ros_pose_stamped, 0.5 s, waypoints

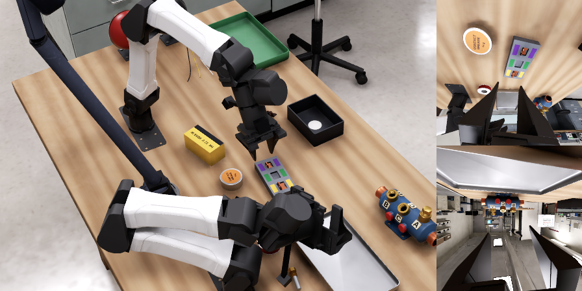R 272 -324 974, 92 21 -34, -29 93 -22, 75. L 250 -40 962, 9 -39 -92, 99 -2 10, 40. Camera -253 -1131 2148, 25 68 -69, 91 -41 -8
right_pose: {position: {x: 0.2724, y: -0.3236, z: 0.9738}, orientation: {x: -0.185, y: 0.796, z: -0.001, w: 0.576}}
right_gripper: {position: 0.0750}
left_pose: {position: {x: 0.2502, y: -0.0398, z: 0.9623}, orientation: {x: 0.707, y: 0.677, z: -0.105, w: 0.175}}
left_gripper: {position: 0.0396}

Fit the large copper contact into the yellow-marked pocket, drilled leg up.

right_pose: {position: {x: 0.2724, y: -0.3235, z: 0.9737}, orientation: {x: -0.185, y: 0.796, z: -0.001, w: 0.576}}
left_pose: {position: {x: 0.2464, y: -0.0357, z: 0.9684}, orientation: {x: 0.707, y: 0.677, z: -0.101, w: 0.179}}
